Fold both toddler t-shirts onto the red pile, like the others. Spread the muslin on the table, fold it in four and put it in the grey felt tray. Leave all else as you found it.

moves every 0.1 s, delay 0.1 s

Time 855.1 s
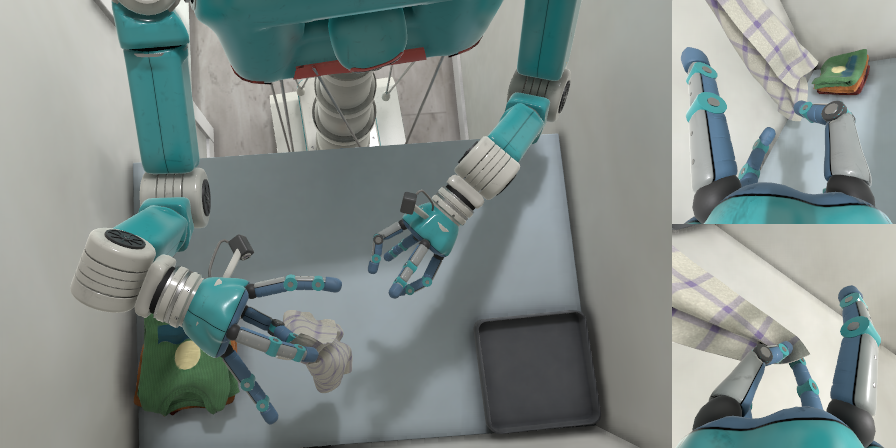C583 R490649234592513463504403475000t500504621i575500622m500509627r416500618e437707284 L518703254435524428424482563034t500524623i590500614m500476623r404500608e588734338

R495500503500496500500 L493501501500504501500
R495499504500495500500 L493501501500504502500
R496500504500495500500 L494501501500504502500
R496500503500495500500 L494501502500504501500
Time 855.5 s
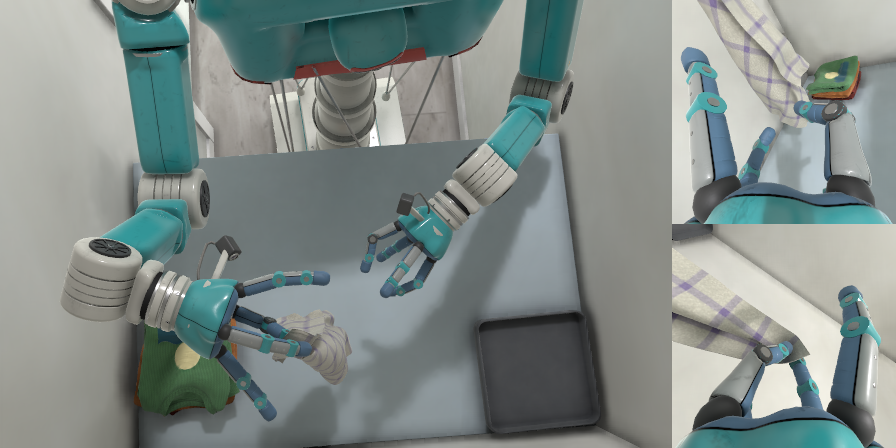C583 R488649236595514471506403475000t500504621i575500622m500509627r416500618e437707284 L514704254429522433429481568034t500524623i590500614m500476623r404500608e590733337

R496500503500495500500 L494501501500505501500
R495500504499496500500 L494501501500505501500
R496500504499496500500 L494501501500504502500
R496500504500495500500 L494501502500504502500
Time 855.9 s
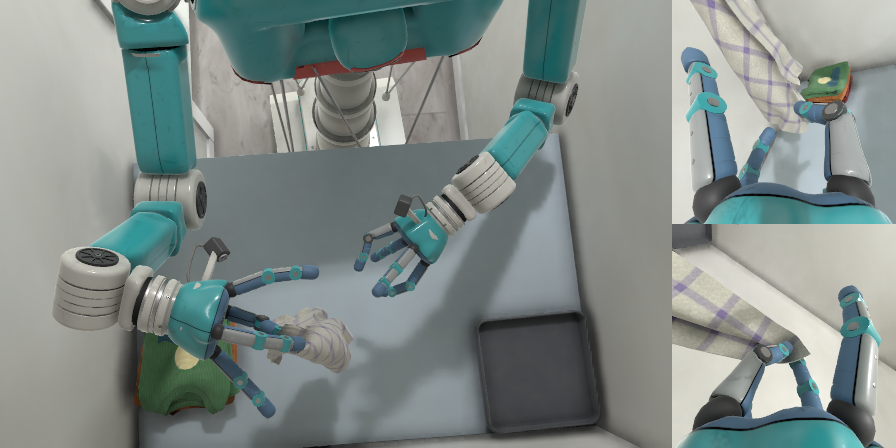C583 R486650237596513477508403476000t500504621i575500622m500509627r416500618e435706284 L512706255424520438435479573034t500524623i590500614m500476623r404500608e591732336

R496500504500495500500 L494501502499505501500
R496500503500495500500 L494501501499505501500
R496500503500495500500 L494501501500504502500
R495500504500495500500 L493501501500504501500
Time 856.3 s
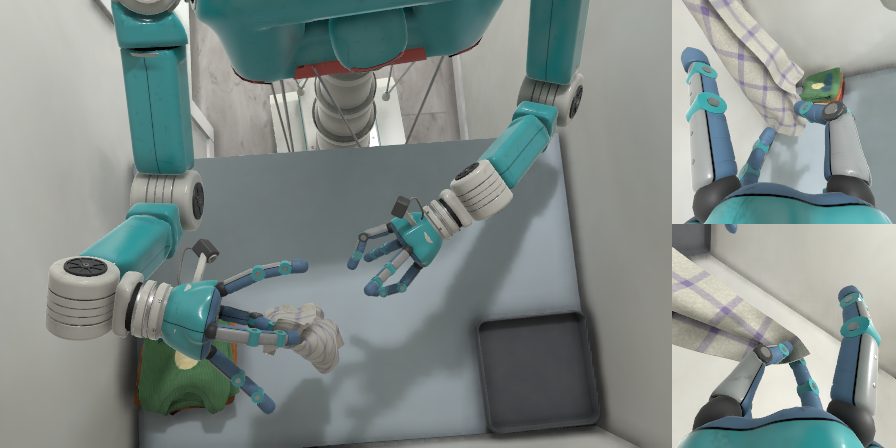C583 R485651238598513484509403476000t500504621i575500622m500509627r416500618e434706284 L509706255420518443440478577034t500524623i590500614m500476623r404500608e592731335

R495500504500495500500 L493501501500504501500
R496500503500495500500 L493501501500505501500
R496500503500495500500 L494501502500505502500
R496500504500495500500 L494501502500504502500
